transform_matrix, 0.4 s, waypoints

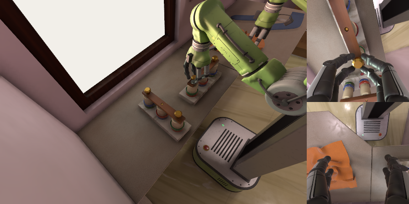R 232 -202 138, 0 0 -100, 0 100 0, 126, tips 18 -74 147, 18 74 147, -18 74 147, -18 -74 147. L 327 176 134, 1 0 -100, -94 34 0, 13, tips 18 15 147, 18 -15 146, -18 -14 147, -18 15 147. Base. Camera 111 602 603, 45 -37 -81, -72 -69 -9
right matrix: -1.000 0.000 -0.001 0.232 0.000 1.000 0.000 -0.202 0.001 0.000 -1.000 0.138; gripper: 0.126; thumb: 0.018 -0.074 0.147; index: 0.018 0.074 0.147; middle: -0.018 0.074 0.147; ring: -0.018 -0.074 0.147
left matrix: -0.343 -0.939 0.006 0.327 -0.939 0.343 0.003 0.176 -0.005 -0.005 -1.000 0.134; gripper: 0.013; thumb: 0.018 0.015 0.147; index: 0.018 -0.015 0.146; middle: -0.018 -0.014 0.147; ring: -0.018 0.015 0.147
base: 0.000 0.000 0.000

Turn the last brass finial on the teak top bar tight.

right matrix: -1.000 0.000 0.000 0.232 0.000 1.000 0.000 -0.202 0.000 0.000 -1.000 0.138
left matrix: 0.465 -0.886 0.000 0.326 -0.886 -0.465 0.007 0.177 -0.006 -0.003 -1.000 0.133; gripper: 0.003; thumb: 0.018 0.010 0.147; index: 0.018 -0.010 0.146; middle: -0.018 -0.008 0.147; ring: -0.018 0.010 0.147
